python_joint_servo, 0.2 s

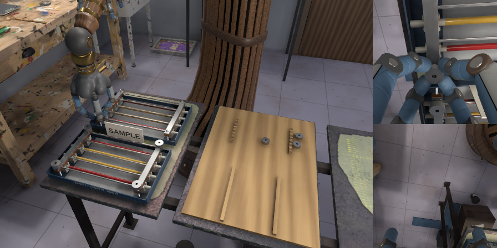R joints 84 65 -101 133 64 -100 -41, 462 -353 236, 0 0 -100, 0 100 0, 195, tips 0 -110 179, 109 0 179, 0 109 179, -109 0 179. L joints -36 80 120 67 -92 -58 -49, 776 175 67, 0 0 -100, -97 26 0, 20, tips 0 19 179, 21 0 178, 1 -21 179, -20 0 179. Torso joints 489. Camera 1049 1027 730, -48 -59 -65, -77 63 -1
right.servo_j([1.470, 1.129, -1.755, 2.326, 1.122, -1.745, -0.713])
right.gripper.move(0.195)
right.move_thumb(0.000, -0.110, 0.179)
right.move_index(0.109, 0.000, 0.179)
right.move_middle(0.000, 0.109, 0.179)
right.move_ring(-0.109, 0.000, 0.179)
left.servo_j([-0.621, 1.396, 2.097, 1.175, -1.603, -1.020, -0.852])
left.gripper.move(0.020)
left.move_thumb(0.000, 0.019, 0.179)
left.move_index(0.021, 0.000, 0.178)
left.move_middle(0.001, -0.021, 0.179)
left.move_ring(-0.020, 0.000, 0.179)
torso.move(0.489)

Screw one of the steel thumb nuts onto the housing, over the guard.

right.servo_j([1.471, 1.127, -1.759, 2.324, 1.118, -1.742, -0.714])
left.servo_j([-0.616, 1.398, 2.104, 1.168, -1.617, -1.014, -1.254])
left.gripper.move(0.006)
left.move_thumb(0.000, 0.007, 0.172)
left.move_index(0.003, 0.000, 0.169)
left.move_middle(0.000, -0.002, 0.169)
left.move_ring(-0.002, 0.000, 0.169)
torso.move(0.490)
